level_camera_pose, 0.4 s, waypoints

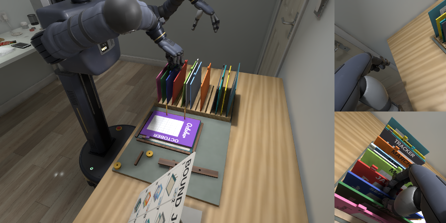R 26 416 790, 1 100 0, 94 -1 -34, 8, tips 15 35 124, 24 58 125, 6 58 126, -10 40 65, -21 39 60. L 190 329 1038, 0 100 0, -96 0 29, 96, tips 15 12 123, 21 -106 124, 4 -106 125, -12 -107 122, -28 -104 102. Base. Camera 578, -1 65 76, 100 2 0
R506604448501600500594499466008t500500500i500500500m500500500r500500500l500500500 L547582510500600500404500529096t500500500i500500500m500500500r500500500l500500500 B500500500

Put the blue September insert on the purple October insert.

R507605448501600500594499466006t500502500i500497500m500497500 L548582509
